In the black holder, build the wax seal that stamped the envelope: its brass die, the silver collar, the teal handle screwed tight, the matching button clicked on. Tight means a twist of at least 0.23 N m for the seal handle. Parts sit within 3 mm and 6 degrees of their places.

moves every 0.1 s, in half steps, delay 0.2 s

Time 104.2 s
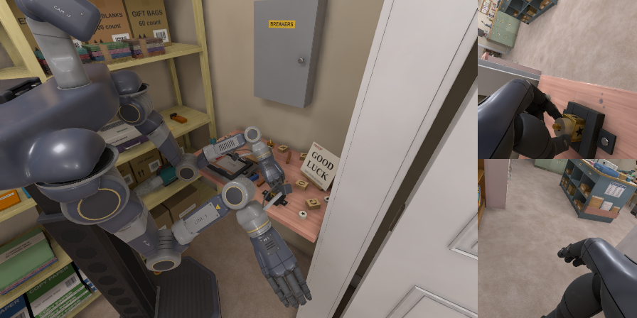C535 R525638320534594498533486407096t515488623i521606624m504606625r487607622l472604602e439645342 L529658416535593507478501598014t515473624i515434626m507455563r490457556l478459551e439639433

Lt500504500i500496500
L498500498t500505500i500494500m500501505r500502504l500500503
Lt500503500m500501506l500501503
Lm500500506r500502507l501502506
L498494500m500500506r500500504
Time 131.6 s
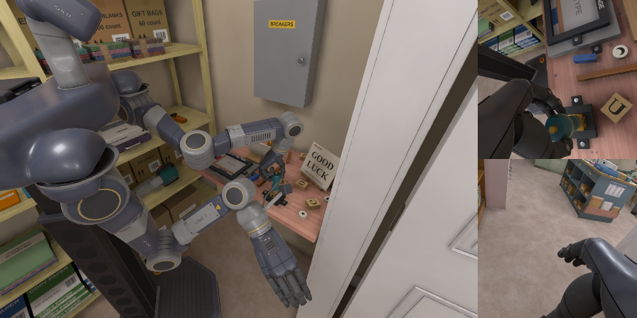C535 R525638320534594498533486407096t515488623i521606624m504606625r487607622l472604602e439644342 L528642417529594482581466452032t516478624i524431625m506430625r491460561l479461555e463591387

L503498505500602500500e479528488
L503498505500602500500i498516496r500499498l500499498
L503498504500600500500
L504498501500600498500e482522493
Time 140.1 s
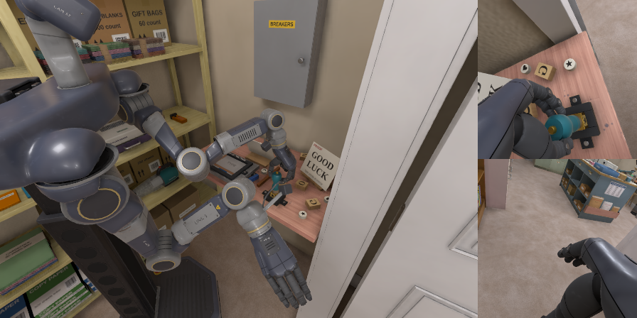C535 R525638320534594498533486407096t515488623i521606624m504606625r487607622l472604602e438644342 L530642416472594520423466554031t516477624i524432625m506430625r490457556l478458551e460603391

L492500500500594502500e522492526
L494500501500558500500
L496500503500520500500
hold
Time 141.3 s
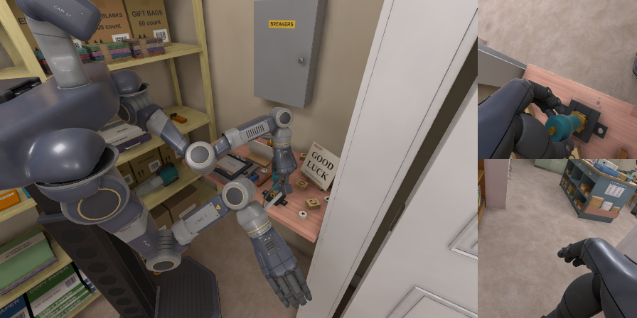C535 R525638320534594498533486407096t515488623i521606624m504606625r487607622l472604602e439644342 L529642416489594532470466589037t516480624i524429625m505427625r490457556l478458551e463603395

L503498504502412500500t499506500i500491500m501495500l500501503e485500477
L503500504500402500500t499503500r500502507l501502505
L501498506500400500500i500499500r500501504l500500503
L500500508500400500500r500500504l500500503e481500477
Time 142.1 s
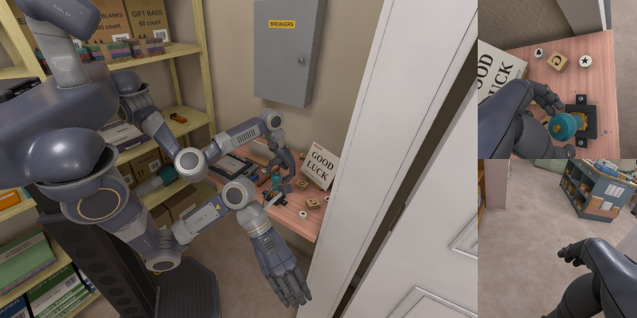C535 R525638320534594498533486407096t515488623i521606624m504606625r487607622l472604602e439644342 L530642417465594498407465495050t515486624i524420625m506421625r490459564l478460558e456603386

L495500505500400500500
L495500505500400500500e498488490
L493498504500400500500r500501500l501500501
L493498504500400500500
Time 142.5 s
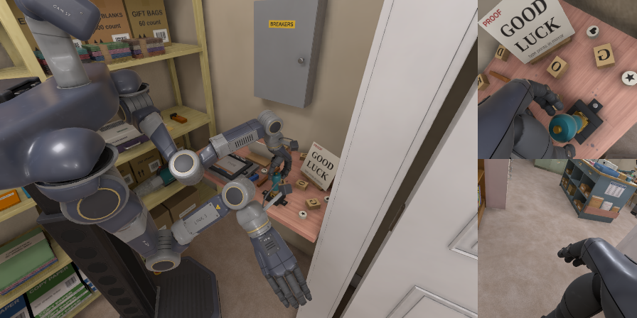C535 R525638320534594498533486407096t515488623i521606624m504606625r487607622l472604602e438644342 L529642417476594475435465433050t515486624i524421625m506421625r490459566l478461559e454602383

L493498504500400500500
L490500502500400500500e517476503
L492500500500400500500e519470504
L492498500500400500500e523472512
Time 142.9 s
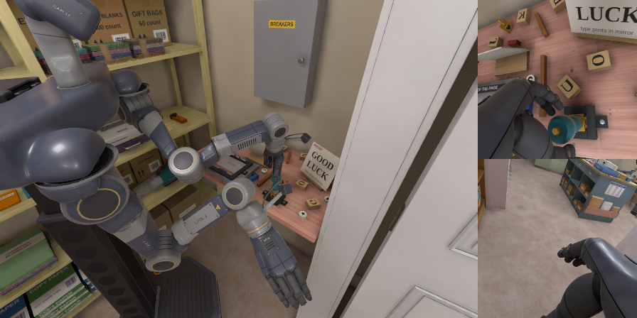C535 R525638320534594498533486407096t515488623i521606624m504606625r487607622l472604602e439644342 L529642418500594465499465406050t515486624i524421625m506421625r490460566l479461560e456598383

L492498500500400500500e526472515
L491500498500402500500e526470515
L493498495500402500500
L495498495500400500500
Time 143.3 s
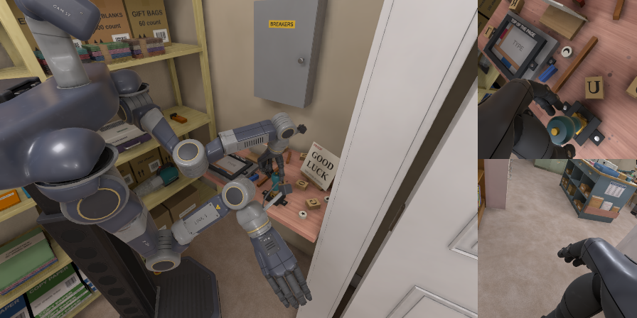C535 R525638320534594498533486407096t515488623i521606624m504606625r487607622l472604602e439644342 L529642417523594474563465430050t515486624i524421625m506421625r490460566l479461560e461592385

L495498495500406500500
L498498498500442500500
L498500500500480500500
hold
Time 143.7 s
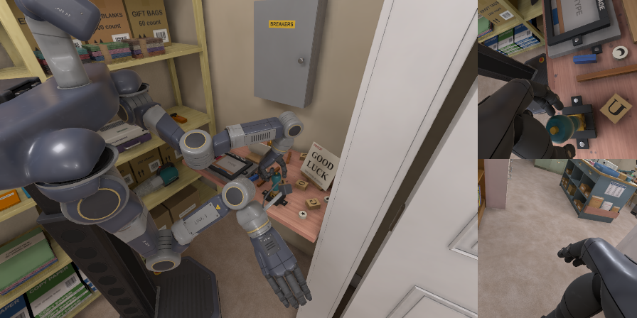C535 R525638320534594498533486407096t515488623i521606624m504606625r487607622l472604602e439644342 L528642417534594495593466486050t515486624i524421625m506421625r490460566l479461560e465588388

hold
L496500501t500496500i500504500m500504500
L496502499t500495500i500505500m500505500
Lt500495500i500505500m500505500
Lt500496500i500505500m500505500
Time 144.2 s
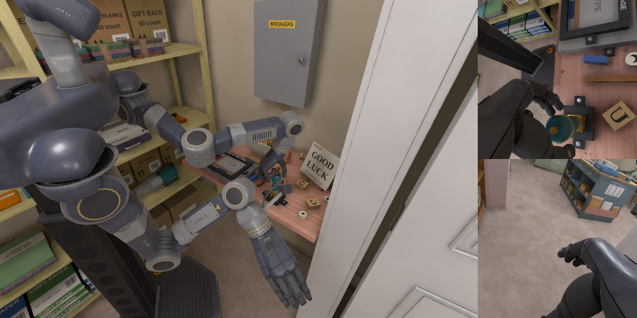C535 R525638320534594498533486407096t515488623i521606624m504606625r487607622l472604602e439644342 L528642417534594497593466489044t515483624i524424625m506424625r490460566l479461560e465588388

Lt500496500i500505500m500505500
Li500505500m500505500
L498498502500502500500t500501500i500505500m501500500
L499498504498520500500t500494499i499503499m500503499l500500499
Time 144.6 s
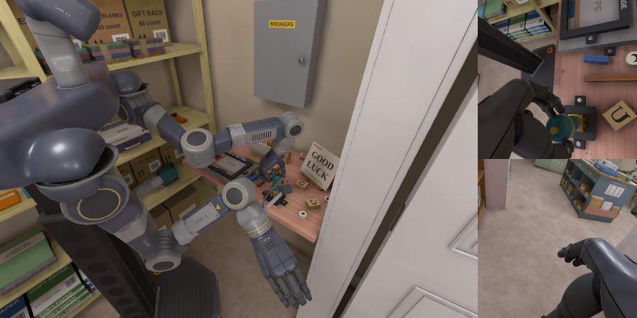C535 R525638320534594498533486407096t515488623i521606624m504606625r487607622l472604602e439644342 L528642417534594497593466489037t515481624i524429625m506429625r490460566l479461560e465588388

L499498504498544500500t502476494i498510497m499510496r500499498l500500498e495502495
L499498506500572500500t503463487i498516495m499517493r500500497l500500497
L499498506500592498500t502471491i499514496m500514495r500500497l501500497
L501498506500600498500i498515496m500516495r500500497
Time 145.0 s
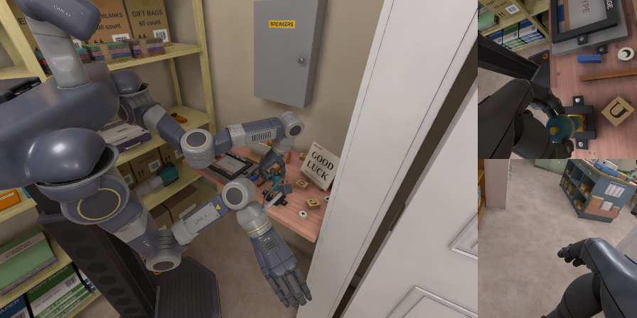C535 R525638320534594498533486407096t515488623i521606624m504606625r487607622l472604602e439644342 L529642417531594485586466461032t516477624i524430625m506430625r490460564l479461558e463590387

L503498505500602500500r500500497l501499498e479524486
L505498505500602500500i498516496r500500497l500500498
L504500501500602500500
L504500501500602500500t501471491m500516494r500500497l500500498
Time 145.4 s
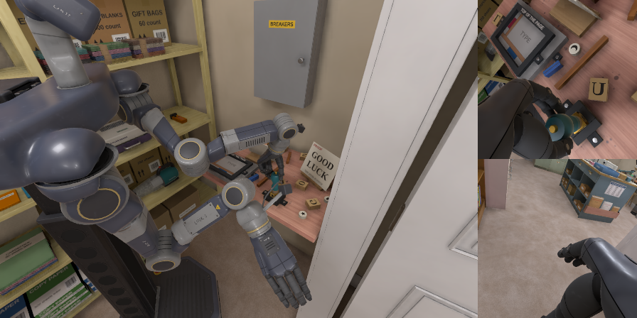C535 R525638320534594498533486407096t515488623i521606624m504606625r487607622l472604602e439644342 L529642417515594469544465417032t516477624i523430625m506430625r490460561l479460555e458596384

L504498499500602500500t501470490i498516495l500499498e485520495
L504498499500602498500
L504500497500602498500r500499499l500499498
L502498498500602500500t502469490m499517494e497510505
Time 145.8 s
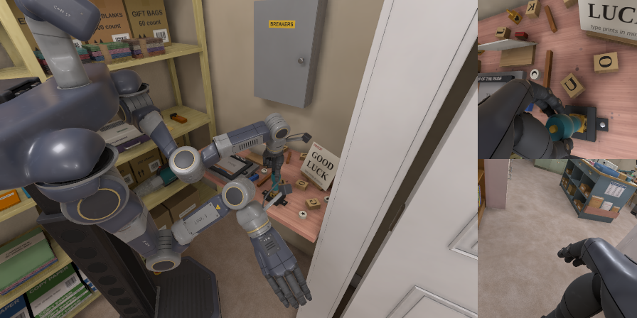C535 R525638320534594498533486407096t515488623i521606624m504606625r487607622l472604602e439644342 L529642417487594468465465413032t516477624i524431625m506430625r491460558l479460553e455601383

L501498496500600500500r499499499l500499499
L501500496500600500500r499499499l500499499
L499498496500598500500t502467489i497517495m500517493
L497498496500584500500t503464486i497519494m500519492r500498499e515498513
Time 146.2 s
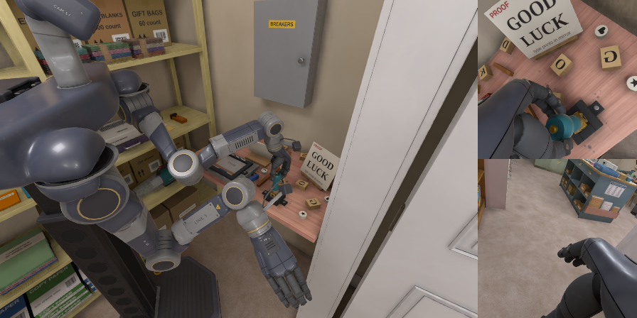C535 R525638320534594498533486407096t515488623i521606624m504606625r487607622l472604602e438644342 L530642417469594486415466460031t516477624i524431625m506430625r490459557l478458551e454604384

L497498496500568500500t503461484i497521493m500521491
L495498497498560500500
L495498497498556500500
L495498497500556500500
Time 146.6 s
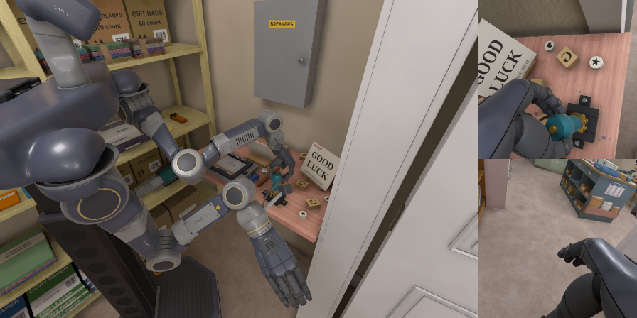C535 R525638320534594498533486407096t515488623i521606624m504606625r487607622l472604602e439644342 L530642416466594503406466506031t516477624i524431625m506430625r490457556l478458551e457604387

L495498497500558502500e515492513
L496498499500556502500
L496498499500556500500
L494498499500556500500
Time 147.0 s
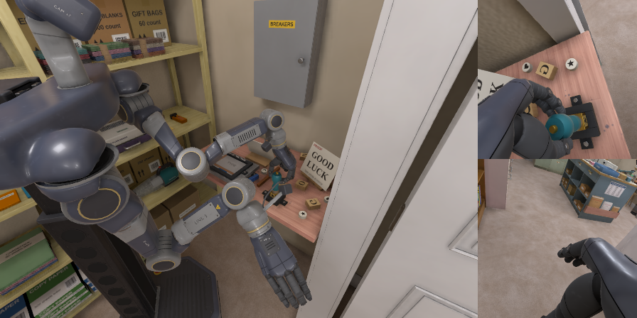C535 R525638320534594498533486407096t515488623i521606624m504606625r487607622l472604602e439644342 L530642416470594517417466545031t516477624i524431625m507430625r490457556l478458551e459603390

L492498500500556502500
L494498499500558502500e516492517
L494498499500558500500
L494498501500556500500
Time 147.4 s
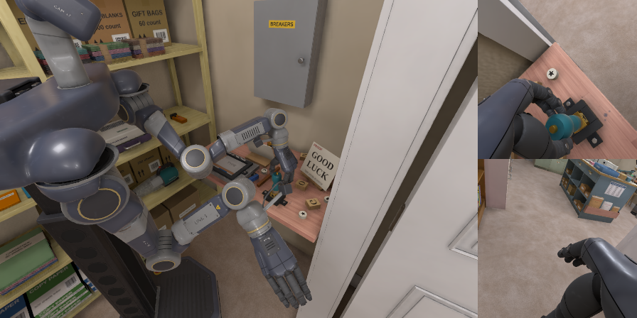C535 R525638320534594498533486407096t515488623i521606624m504606625r487607622l472604602e438644342 L530642416481594528448466578031t516477624i524431625m507430625r490457556l478458551e462603393

L492498502502552500500
L494498501502532500500
hold
L498498502500502502500
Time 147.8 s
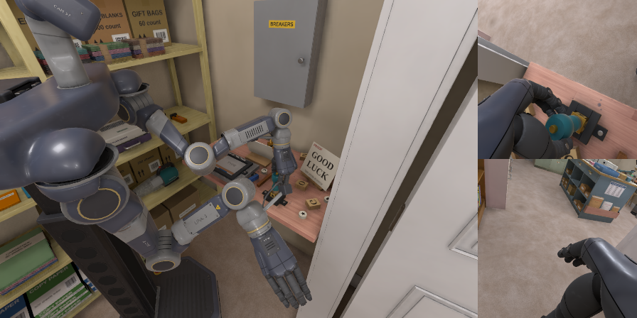C535 R525638320534594498533486407096t515488623i521606624m504606625r487607622l472604602e438644342 L529642416492594533476466591031t516477624i524431625m507430625r490457556l478458551e463603396

hold
hold
L496498503502496500500t502470490i498516496m499516494
L496498503502494500500t500489498i499505499m500506498
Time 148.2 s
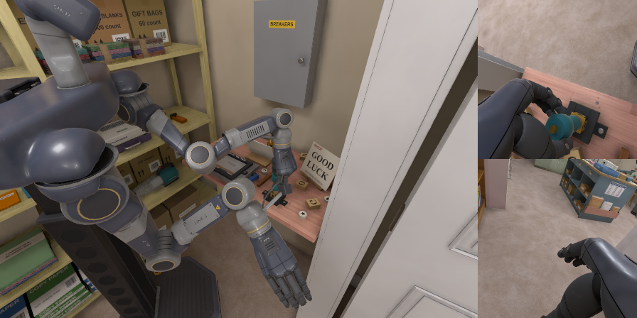C535 R525638320534594498533486407096t515488623i521606624m504606625r487607622l472604602e438644342 L529642416492594533479466592031t516477624i524431625m507430625r490457556l478458551e464603396

L496498503502490500500t500501500i500499500m500499500
L498500502502484500500t500502500i500498500m500498500
L500500502500472500500t501503500i500497500m500498500
L500498502500458500500t501503500i500496500m500497500e496496489
